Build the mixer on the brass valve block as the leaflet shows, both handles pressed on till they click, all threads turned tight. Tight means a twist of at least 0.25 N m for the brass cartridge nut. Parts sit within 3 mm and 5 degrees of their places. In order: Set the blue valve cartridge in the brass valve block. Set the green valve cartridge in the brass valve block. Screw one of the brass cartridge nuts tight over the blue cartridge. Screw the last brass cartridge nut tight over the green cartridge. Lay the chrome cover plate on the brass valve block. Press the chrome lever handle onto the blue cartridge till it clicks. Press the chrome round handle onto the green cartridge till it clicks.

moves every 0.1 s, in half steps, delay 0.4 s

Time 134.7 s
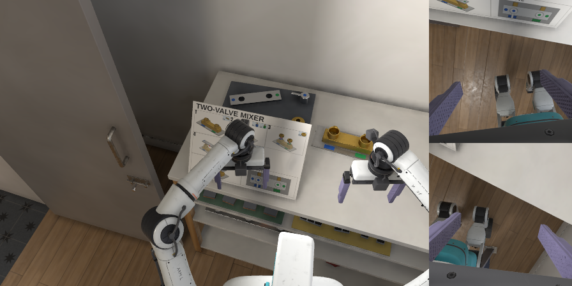C554 R586766384500600500600500496128e624727326 L498773403500600500600500497128e449722349

hold
L489500488e481502498
L473500471500504500500e455506492
L454500451500516500500e423512484
L436500432500534500500e402520475
L428498426500542500500e404522464
L435500430500540500500e419522461
L449500444498528500500e442518468
L462500459498514500500e459518482
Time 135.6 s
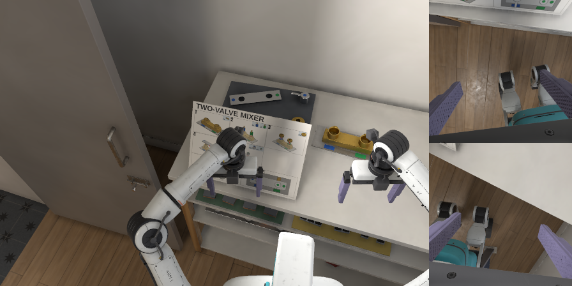C554 R586766384500600500600500496128e624727326 L491773395500600500599500488128e439723347

L478500476e476514495
L492500492
L500500498
hold
hold
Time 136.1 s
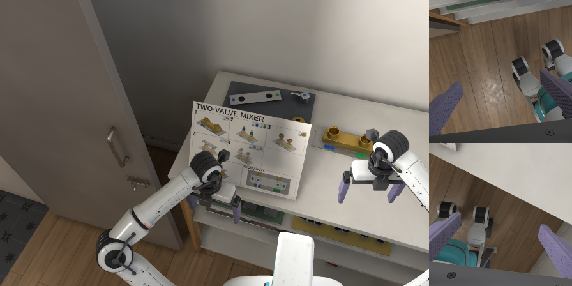C554 R586766384500600500600500496128e624727326 L476773380501600501593500463128e419729338

R500496500 L500498500
R500488500e500488500 L500490500e500488502
R500478500e502476500 L500478500e500476502
R500468500e502466500 L500466500e500464500
R500460500e500460500 L500458500e502460500
R500450500e496456501 L500450500e504456501
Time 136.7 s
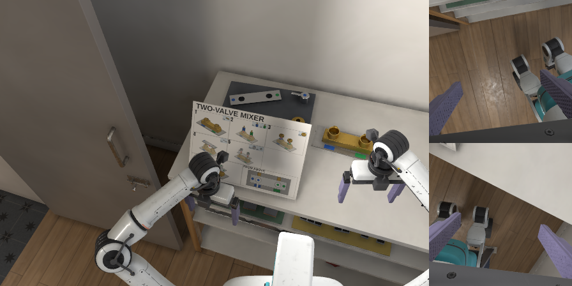C554 R586765384500600500600500496128e624727326 L476772380500600500593500463128e418730338

R500450500e496456501 L500452500e504458501
R500456500e498460500 L500458500e502460502
R500460500e500462500 L500460500e500460500
R500460500e500460500 L500458500e500460500
R500462500e502460500 L500462500e500460500
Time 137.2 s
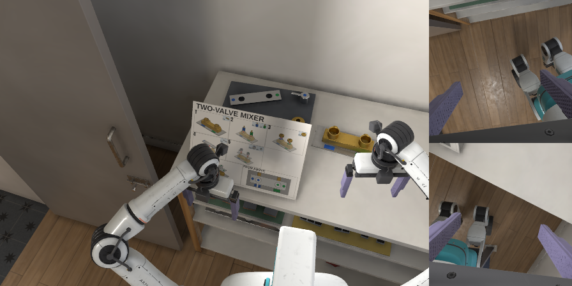C554 R586757384500600500600500496128e624718326 L476764380500600500593500463128e418721338

R500462500e500460500 L500462500e500460502
R500462500e502460500 L500462500e500460502
R500460500e500460500 L500460500e500458500
R500460500e500460500 L500460500e500458500
R500460500e500460500 L500458500e500458500
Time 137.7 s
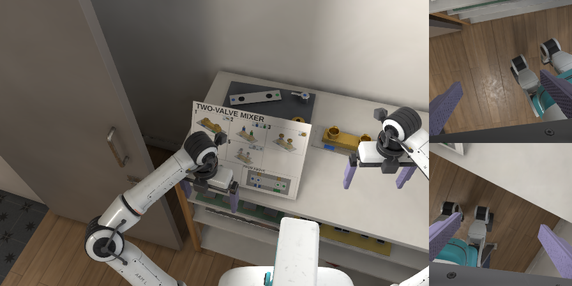C554 R586744384500600500600500496128e623707327 L476751380500600500593500463128e418709338

R500460500e500460500 L500460500e500460502
R500460500e500460500 L500460500e502460502
R500462500e500460500 L500462500e500460500
R500462500e500460500 L500460500e500460500
R500460500e500460500 L500460500e500460500
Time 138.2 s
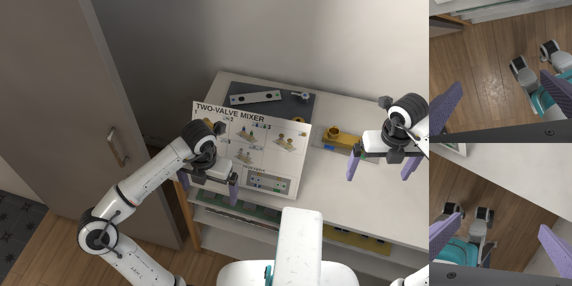C554 R586732384500600500600500496128e624695327 L476739380500600500593500463128e418698338

R500460500e500460500 L500462500e500460500
R500468500e504462499 L500470500e498462500
R500480500e506470499 L500480500e496470501
L500490500
R500498500
